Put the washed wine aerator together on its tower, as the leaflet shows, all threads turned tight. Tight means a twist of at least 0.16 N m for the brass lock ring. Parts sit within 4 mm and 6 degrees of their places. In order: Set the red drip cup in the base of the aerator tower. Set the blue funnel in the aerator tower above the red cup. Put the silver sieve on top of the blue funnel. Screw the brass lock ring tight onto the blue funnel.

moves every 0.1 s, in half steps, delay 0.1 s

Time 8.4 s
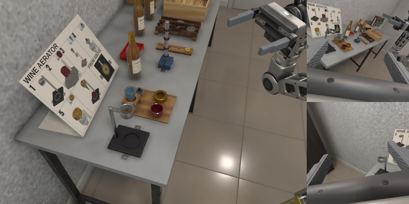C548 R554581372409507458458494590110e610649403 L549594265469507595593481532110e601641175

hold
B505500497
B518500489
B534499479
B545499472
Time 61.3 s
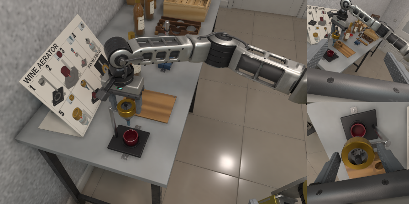C548 R478644368500600500402500520071e546603387 L522594275479507598596481522110e564641180

R500500500500394500500
R500500500500394500500
R500500500500394500500
R500500500500394500500
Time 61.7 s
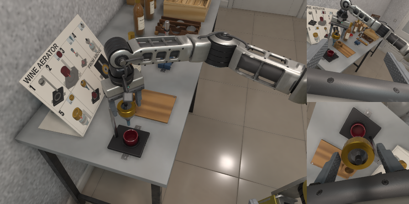C548 R478644368500600500417500444071e546603388 L522594275479507598596481522110e564641180

R500500500500402500500
R500500500500438500500
hold
hold
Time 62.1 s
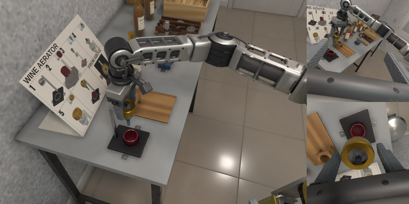C548 R478644368500600500461500408071e546603388 L522594275479507598596481522110e564641180

R500500500500500500480
hold
hold
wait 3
R500500500500546500500
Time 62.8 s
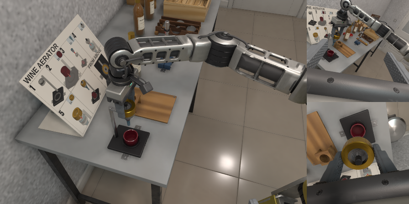C548 R478644368500600500461500408057e546603388 L522594275479507598596481522110e564641180

R500500500500592500500
R500500500500608500500
R500500500500608500500
R500500500500610500500
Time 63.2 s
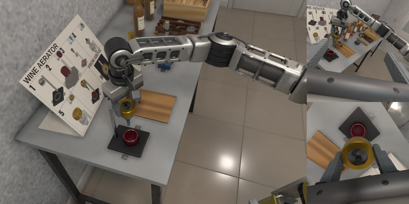C548 R478645368500600500419500441057e546603388 L522594275479507598596481522110e564641180

R500500500500610500500
R500500500500610500500
R500500500500610500500
R500500500500610500500
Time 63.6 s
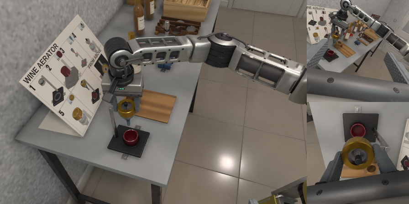C548 R478645368500600500402500519057e546603388 L522594275479507598596481522110e564641180

R500500500500610500500
R500500500500610500500
R500500500500610500500
R500500500500610500500
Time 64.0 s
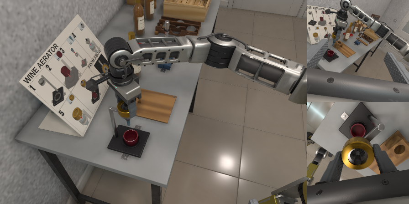C548 R478645368500600500447500585057e546604387 L522594275479507598596481522110e564641180

R500500500500610500500
R500500500500610500500
R500500500500610500500e497494499
R500500500500610500500
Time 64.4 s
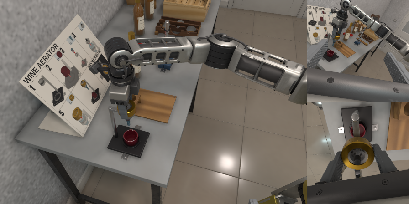C548 R478645368500600500526500597057e546604387 L522594275479507598596481522110e564641180

R500500500500610500500
R500500500500610500500
R500500500500610500500
R500500500500610500500
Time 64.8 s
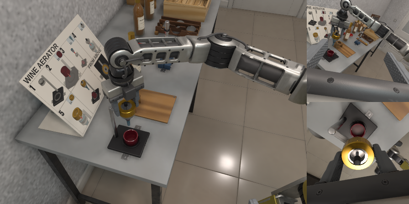C548 R478645368500600500583500555057e546604388 L522594275479507598596481522110e564641180

R500500500500606500500
R500500500500586500500
R500498500500566500500
R500498500500556500500
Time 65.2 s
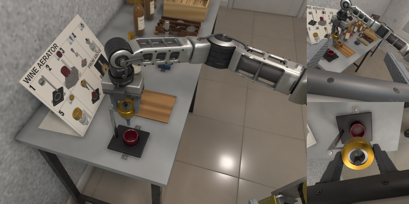C548 R478645368500600500597500474057e546604388 L522594275479507598596481522110e564641180

R500498500500554500500
R500498500500556500504
R500500500500554500500
R500500500500532500504
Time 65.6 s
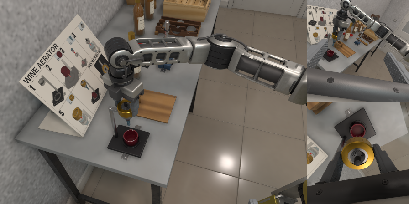C548 R478645368500600500578500438057e546605387 L522594275479507598596481522110e564641180

hold
R500500500500506500500
hold
hold
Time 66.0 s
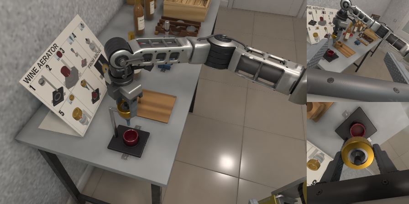C548 R478645368500600500570500429057e546605387 L522594275479507598596481522110e564641180

hold
R500500500500504500523
hold
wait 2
R500490500500498500500
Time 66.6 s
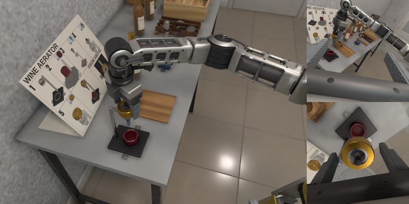C548 R478645368500600500569500428080e546605387 L522594275479507598596481522110e564641180

R500472500500488500500
R503456498501478502500
R509448500504472507500
R518452499508470514500
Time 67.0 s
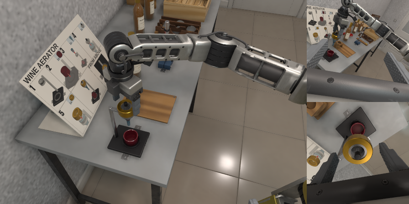C548 R478639368499600500575501434080e546602387 L522594275479507598596481522110e564641180

R524464498509472520500
R528474496508474523500
R532480496509474525500
R532484496512474525500
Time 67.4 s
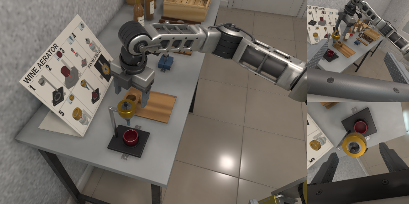C548 R483631367485599505586515452080e552600395 L522594275479507598596481522110e564641180

R531484494511476524500
R531484494509478525500
R530484492508478523500
R525488495508480518500
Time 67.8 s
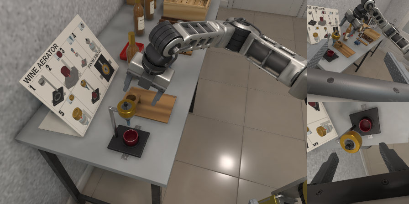C548 R490627366465593508588536470080e562601404 L522594275479507598596481522110e564641180

R519492496505486513500
R510496497502492508500
R503498498
hold
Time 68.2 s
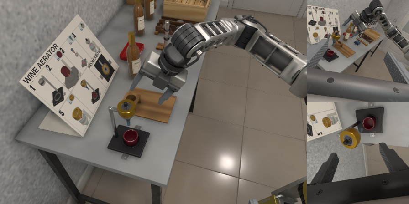C548 R494625365454588508586547482080e568602408 L522594275479507598596481522110e564641180

hold
hold
hold
hold
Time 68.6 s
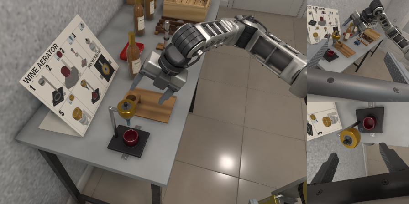C548 R494625365454588508586547482080e568602408 L522594275479507598596481522110e564641180

hold
hold
hold
hold
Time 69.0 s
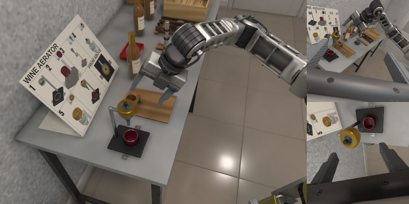C548 R494625365454588508586547482080e568602408 L522594275479507598596481522110e564641180

done
